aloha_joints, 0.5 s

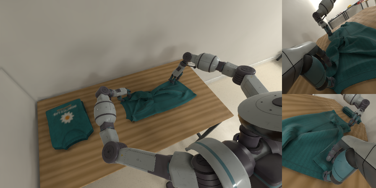R joints 101 37 -89 62 120 -71 -86, 819 -203 23, 1 0 -100, -20 98 0, 36, tips 21 30 153, 30 86 154, 6 86 154. L joints 72 43 -39 66 108 -75 -78, 803 307 30, 6 -29 -95, -17 94 -30, 36, tips 21 -30 153, 30 -86 154, 6 -86 155. Torso joints 449. Base. Camera 99 501 1080, 53 -26 -81, -40 -92 3
[1.253, 0.753, -0.685, 1.160, 1.884, -1.312, -1.356, 0.30, 0.021, -0.030, 0.153, 0.030, -0.086, 0.154, 0.006, -0.086, 0.155, 1.761, 0.642, -1.545, 1.087, 2.099, -1.238, -1.498, 0.30, 0.021, 0.030, 0.153, 0.030, 0.086, 0.154, 0.006, 0.086, 0.154, 0.449, 0.000, 0.000, 0.000]

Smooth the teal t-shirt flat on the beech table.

[1.254, 0.748, -0.686, 1.151, 1.883, -1.312, -1.360, 0.31, 0.021, -0.029, 0.153, 0.030, -0.086, 0.154, 0.006, -0.087, 0.154, 1.756, 0.651, -1.542, 1.084, 2.099, -1.234, -1.487, 0.30, 0.021, 0.029, 0.153, 0.031, 0.087, 0.155, 0.005, 0.086, 0.155, 0.449, 0.000, 0.000, -0.001]
